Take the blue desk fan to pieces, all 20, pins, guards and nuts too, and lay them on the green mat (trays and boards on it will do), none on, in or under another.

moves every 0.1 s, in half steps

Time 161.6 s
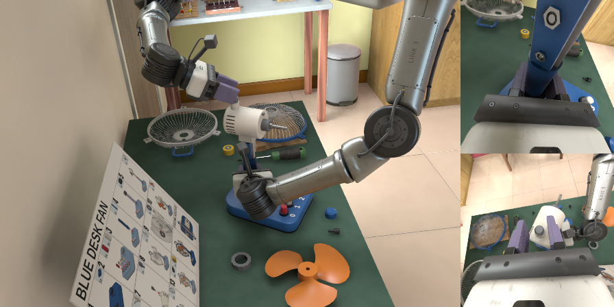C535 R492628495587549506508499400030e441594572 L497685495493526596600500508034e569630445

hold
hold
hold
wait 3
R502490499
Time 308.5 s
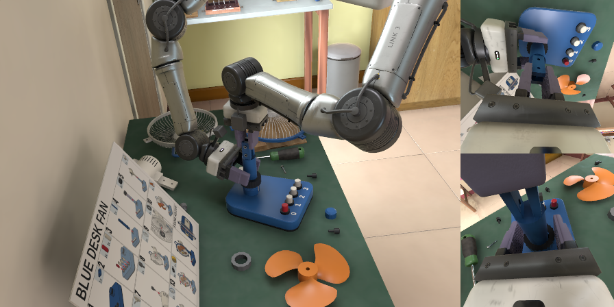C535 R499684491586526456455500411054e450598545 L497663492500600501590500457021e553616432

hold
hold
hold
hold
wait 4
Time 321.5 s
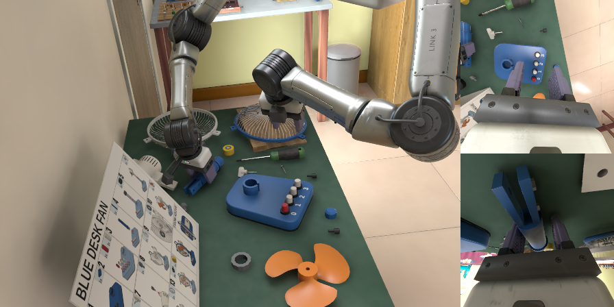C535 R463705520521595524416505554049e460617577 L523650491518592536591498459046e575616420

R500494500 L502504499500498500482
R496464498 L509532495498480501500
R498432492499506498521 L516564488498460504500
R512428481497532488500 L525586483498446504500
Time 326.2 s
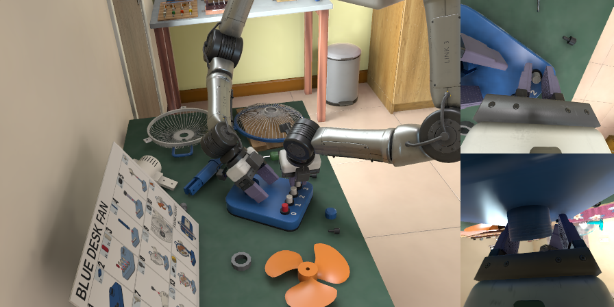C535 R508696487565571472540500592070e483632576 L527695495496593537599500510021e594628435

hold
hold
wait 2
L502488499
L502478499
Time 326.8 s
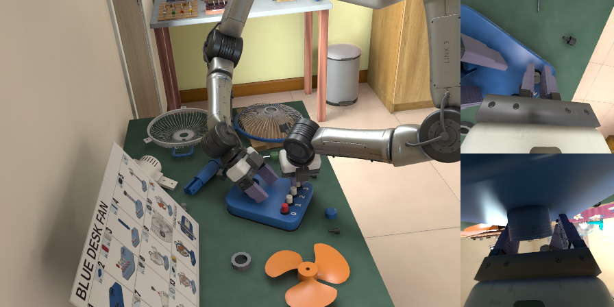C535 R508696487565570471540500592070e483632576 L527695495496593537599500510014e594628435

L501468497
L501466497
L501460497
L498460492500498500500
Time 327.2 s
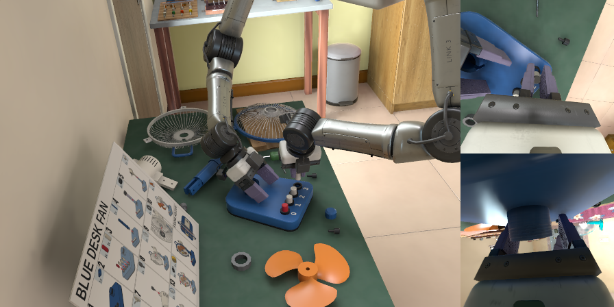C535 R508696487565571472540500592070e483632576 L527689496496593537599500510014e595627433

L476464470500488504500
L454474444501480506500
L438492420501474506500
L436508408502470503500e492492486
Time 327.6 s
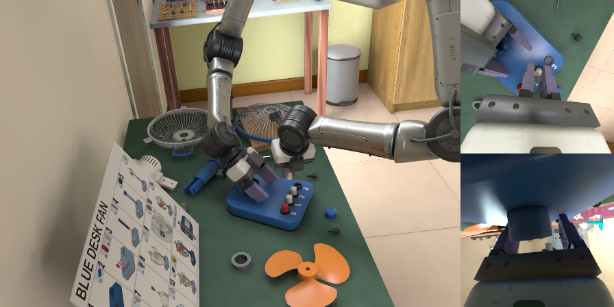C535 R508696487565571472540500592070e483632576 L519682486489592537597503523014e594624429

L440520403501466502500
L444530403502466499500
L449542403501464497500
L453552407500462496500
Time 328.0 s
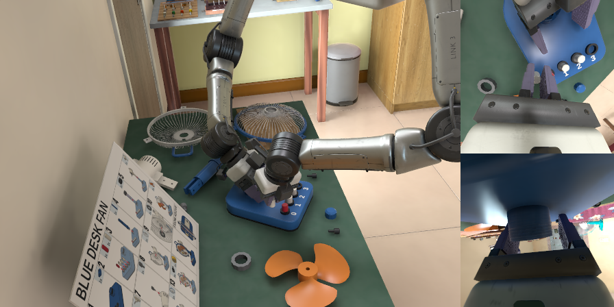C535 R508696487565571472540500592070e483632576 L507688466480592535589502546014e591623427

L464560417497458495500
L473560433497460495500
L485554462498474497500
L496542484499490498515
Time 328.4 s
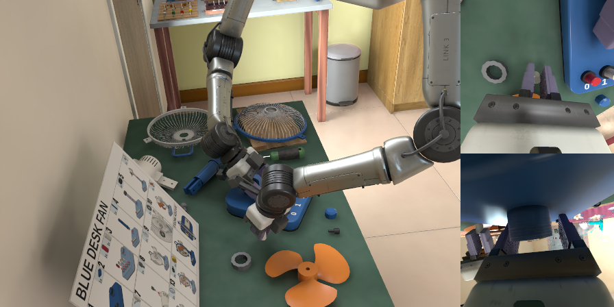C535 R508696487565571472540500592070e483632576 L500700452475593528574499567014e587625430

L501524497
hold
hold
hold
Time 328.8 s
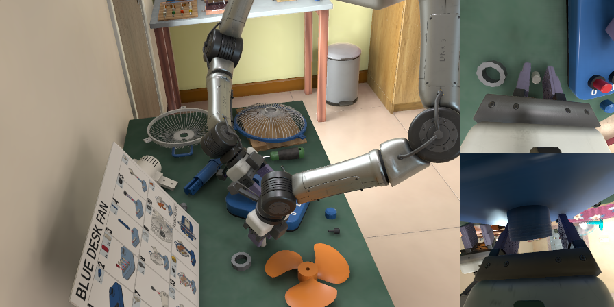C535 R508696487565571472540500592070e483632576 L500703452475593528574499568029e586626432

hold
hold
hold
L510472501500508500500
L518444508497518499500
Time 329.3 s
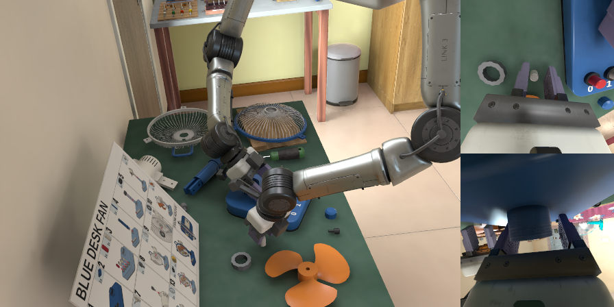C535 R508696487565571472540500592070e483632576 L501699453476593529576500565029e586626431

L537430532496534498500
L553436564496548498500
L564450583498552497500
L565462589499548498500
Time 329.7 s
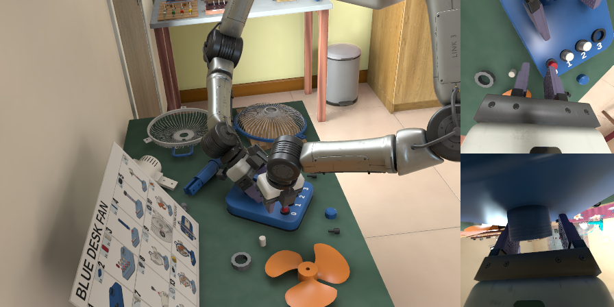C535 R508696487565571472540500592070e482632576 L512687466488594532593500537029e592622425

L563474590502542499500
L559484583504536500500
L547496565505528501500
L532506544505522501500
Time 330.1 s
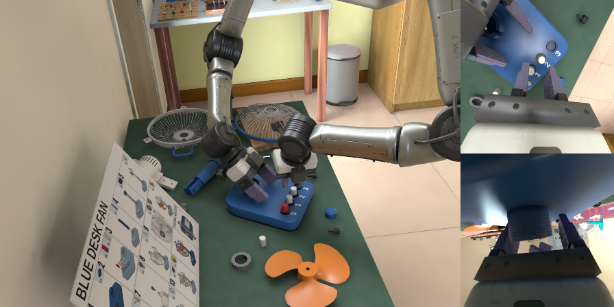C535 R508696487565571472540500592070e483632576 L523685482495593536599500514029e595622426

L516506521
L504502507
hold
L501500497500500500500
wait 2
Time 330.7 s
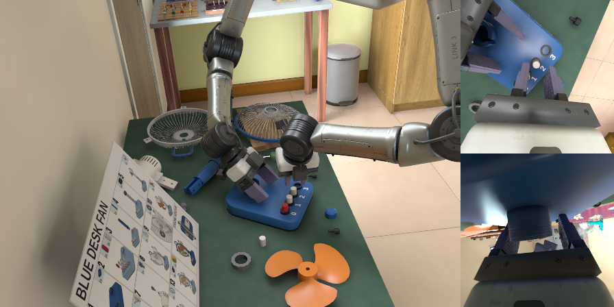C535 R508696487565571472540500592070e483632576 L524685484496593537599500511029e595623426

hold
L500516504
L501530509
L501538513
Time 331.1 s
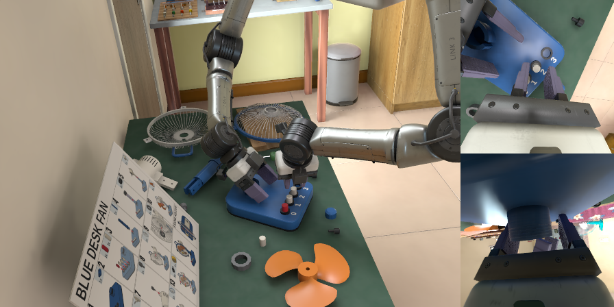C535 R508696487565571472540500592070e483632576 L524689485496593537599500511029e594624428

L501536513500500500471
L500530512
L501522506
L499510503
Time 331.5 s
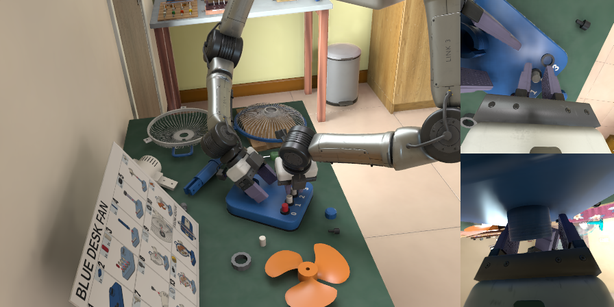C535 R508696487565571472540500592070e483632576 L524695487496593537599500511022e593626431

L500504500e504504507
hold
hold
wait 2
L502490499
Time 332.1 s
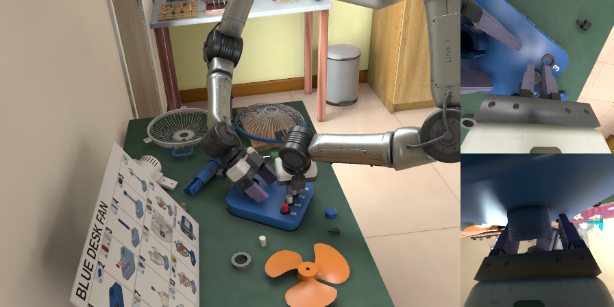C535 R508696487565571472540500592070e483632576 L524695487496593537599500511014e593627432

L502480499
L501472497
L501468497
L501464497
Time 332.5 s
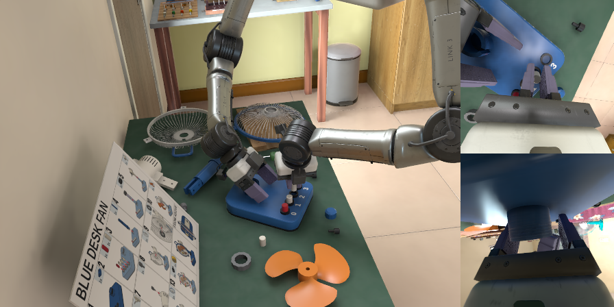C535 R508696487565571472540500592070e483632576 L524690487496593537599500511014e594625430

L497462495500498500500
L482466476502486496500
L462474457506474494500
L443492436507466492500
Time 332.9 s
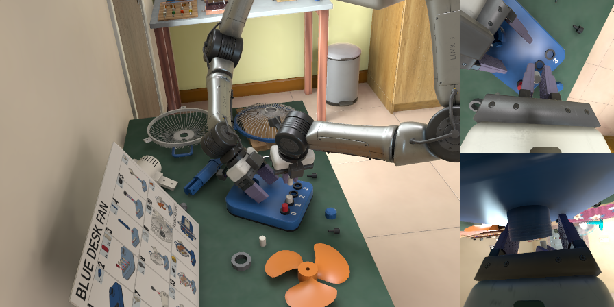C535 R508696487565571472540500592070e483632576 L520683483494592539598498520014e593624428

L431510424505462493500
L426526420501460495500
L426536423499460498500
L420544433497460499500
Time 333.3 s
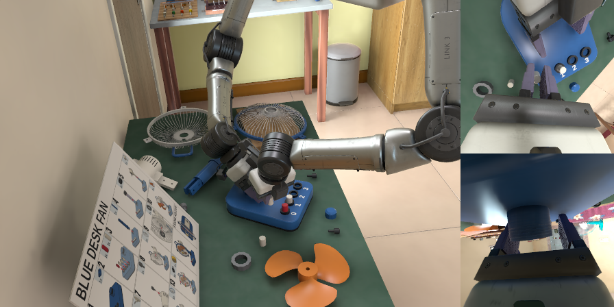C535 R508696487565571472540500592070e483632576 L505687468487592538588493546014e586624428

L419550440494458501500
L425554453492456502500
L436554465491458505500
L461546481493474504500
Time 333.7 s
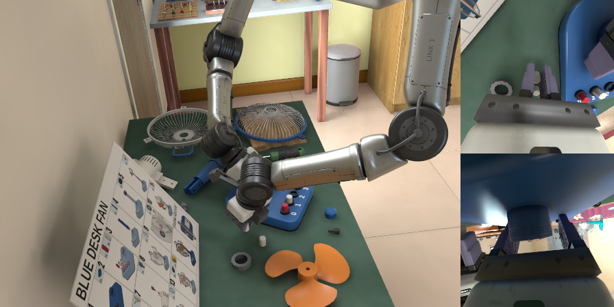C535 R508696487565571472540500592070e483632576 L489698458476593529570496571014e576626435

L486538492497490502515
L498522497
hold
hold
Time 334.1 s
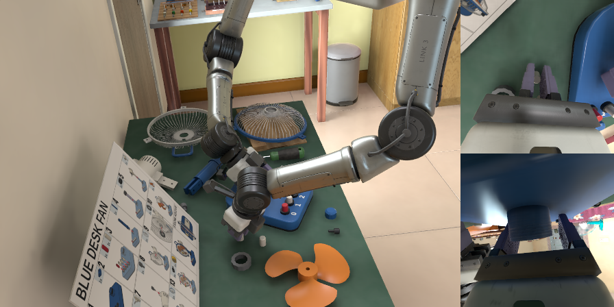C535 R508696487565571472540500592070e483632576 L487703457474593527567497574014e573627437

L503500498
hold
hold
hold
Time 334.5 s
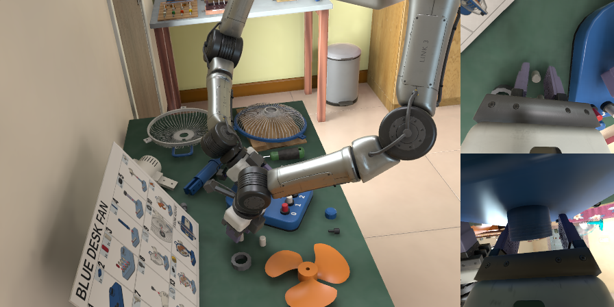C535 R508696487565571472540500592070e483632576 L487703457474593527567498574029e574627437

L509474499500508500500
L522448501500518500500e529490474
L552438514497536499500
L580446535497554499500
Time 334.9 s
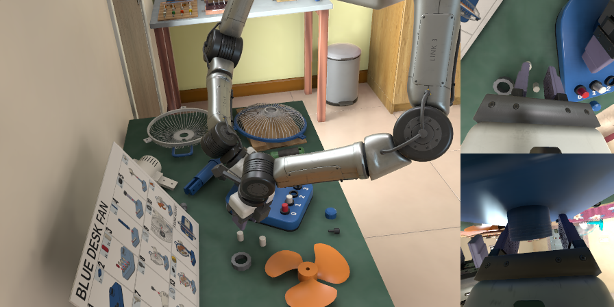C535 R508696487565571472540500592070e483632576 L494693459479593530579498561029e579626433

L593454550498564501500
L595460556500562500500
L592470556500552500500
L585480552503540501500
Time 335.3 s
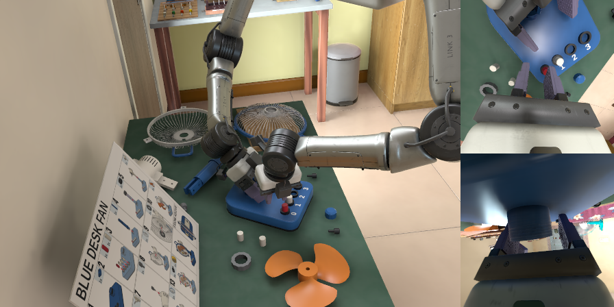C535 R508696487565571472540500592070e483632576 L513686470491593535597500525029e589622425

L567492540503530501500
L544500528503524501500
L520502511501514502500
L506502503
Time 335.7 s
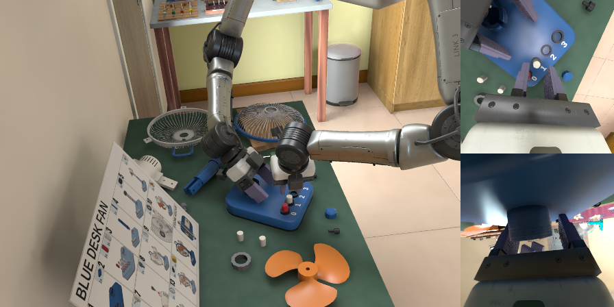C535 R508696487565571472540500592070e483632576 L521685475495593537599501511029e594621424

hold
hold
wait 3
L500514504
L500528512
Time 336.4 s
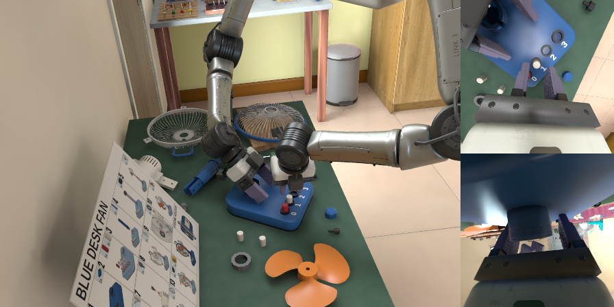C535 R508696487565571472540500592070e483632576 L521687476495593537599501511029e594621424

L500538516
L499538514499500498471
L499530510
L500520507
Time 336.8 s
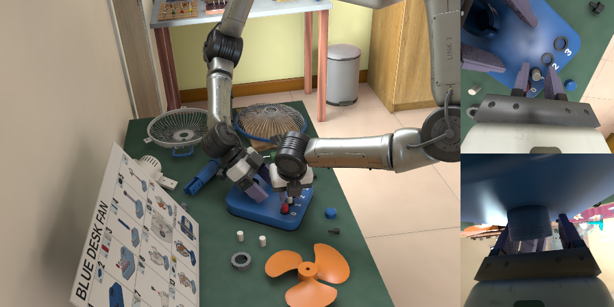C535 R508696487565571472540500592070e483632576 L520693479496593537599500511029e592624428

L501510502
hold
L502502499
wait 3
L502492499
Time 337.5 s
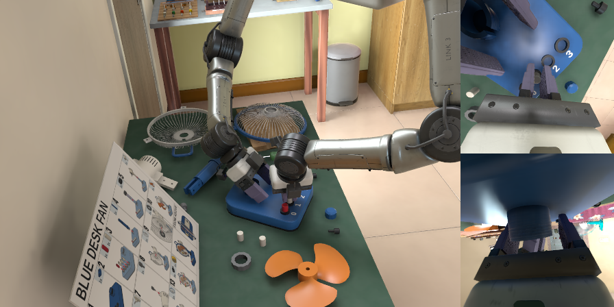C535 R508696487565571472540500592070e483632576 L520695480496593537599500511014e591624429

L502480499
L501470497
L501466497
L501462497
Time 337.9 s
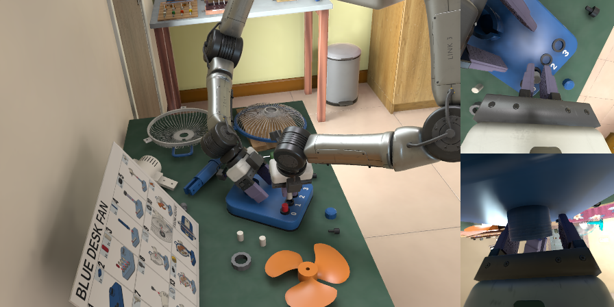C535 R508696487565571472540500592070e483632576 L520690480496593537599500511014e592623427

L495460496500496500500
L470464480501480502500
L440476460501460502500
L415492448501448502500
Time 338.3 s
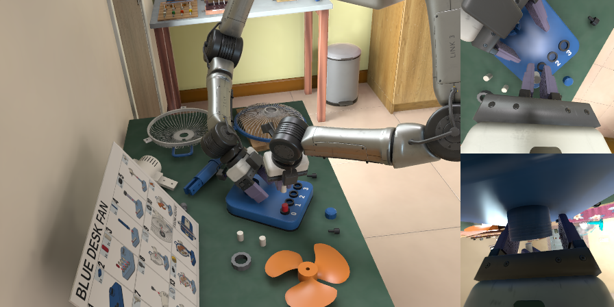C535 R508696487565571472540500592070e483632576 L514683476490593536597500525014e591622426

L403508443501444502500e464516525
L398520443501446502500e453520531
L400532447501446502500
L399540449500446500500
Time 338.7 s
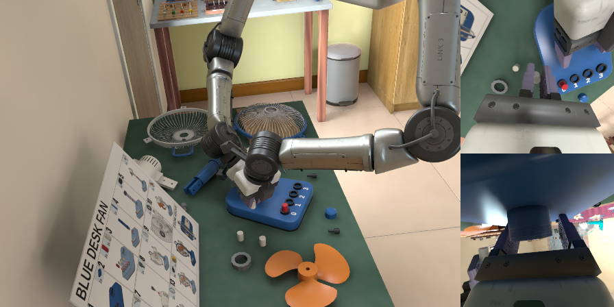C535 R508696487565571472540500592070e483632576 L493686465476592531580500560014e582625431

L405550455500444500500
L417558464500442500500
L437562471497442499500
L465554483497462499500
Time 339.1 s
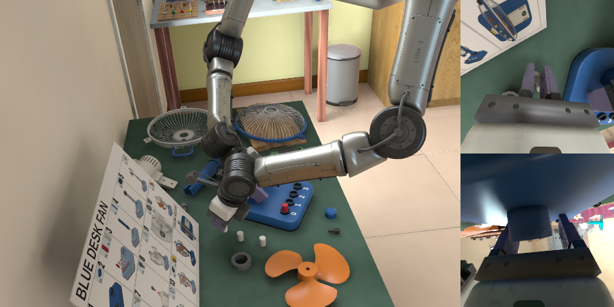C535 R508696487565571472540500592070e483632576 L476698457467592520549499587014e568629442

L489542493498484501515
L500524496498496501500
L503510498
hold
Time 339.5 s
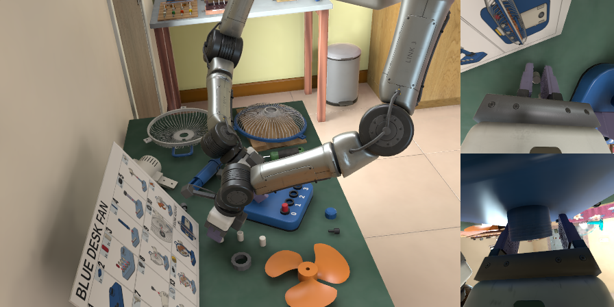C535 R508696487565571472540500592070e482632576 L474703456465592517543500590022e566629445

hold
hold
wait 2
L513468499500506500500
L530438504501514502500
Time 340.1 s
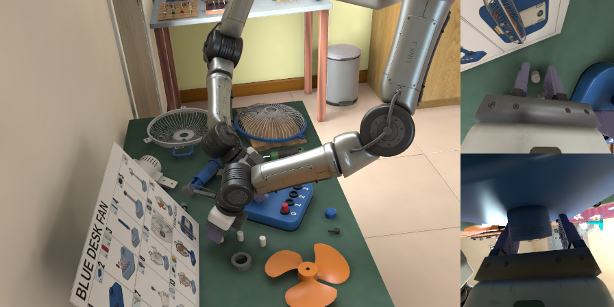C535 R508696487565571472540500592070e483632576 L475701457465592517544500590029e567629444

L564432512502522503500
L596448523502530503500
L619460531501534502500e607492462
L622466531500534500500
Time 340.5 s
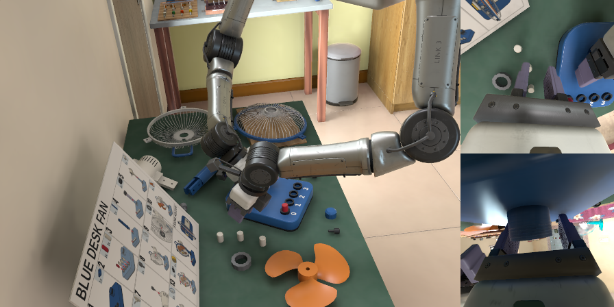C535 R508696487565571472540500592070e482632576 L492689461467591524560501580029e586628435

L617474532499536498500
L611482529497536495500
L587492524497530495500
L561502518500522496500
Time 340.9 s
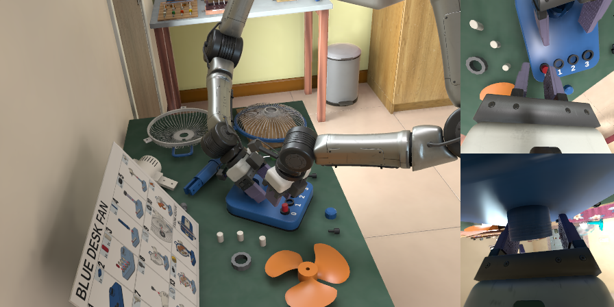C535 R508696487565571472540500592070e482632576 L512685466474592529576501565029e601624428

L528504509501512497500
L511502503
hold
hold
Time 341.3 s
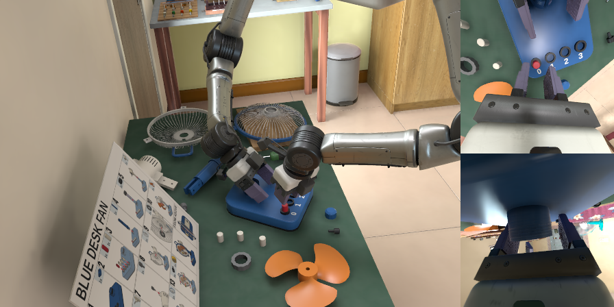C535 R508696487565571472540500592070e483632576 L518686468478593530581500559029e603623428

hold
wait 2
L497514502
L492528507
L493538511
